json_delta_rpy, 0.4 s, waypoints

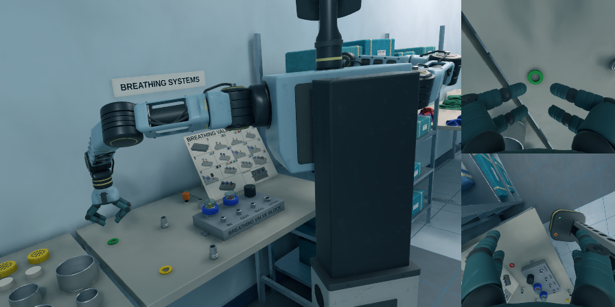R 434 -240 295, 0 0 -100, -99 -13 0, 112, tips 19 -66 131, 19 66 131, -19 66 131, -19 -66 131. L 306 648 67, 0 -1 -100, 14 -99 1, 29, tips 19 22 109, 19 -22 109, -19 -22 109, -19 22 109. Base. Camera -715 357 525, 96 -12 -25, -15 -99 -9

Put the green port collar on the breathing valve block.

{"right": {"position": {"x": 0.1, "y": -0.2, "z": 0.0}, "index": {"index_x": 0.0, "index_y": -0.1, "index_z": 0.0}}, "left": {"position": {"x": 0.9, "y": 5.6, "z": -75.5}, "rotation": {"roll": 0.5, "pitch": -0.3, "yaw": 2.3}, "grip": 0.25, "thumb": {"thumb_x": 0.0, "thumb_y": 0.5, "thumb_z": 0.1}, "index": {"index_x": 0.0, "index_y": 0.0, "index_z": 0.1}, "middle": {"middle_x": 0.0, "middle_y": 0.9, "middle_z": -0.1}, "ring": {"ring_x": 0.0, "ring_y": -0.2, "ring_z": 0.1}}, "base": {"forward": -0.1, "left": -0.1, "turn_left": 0.0}}
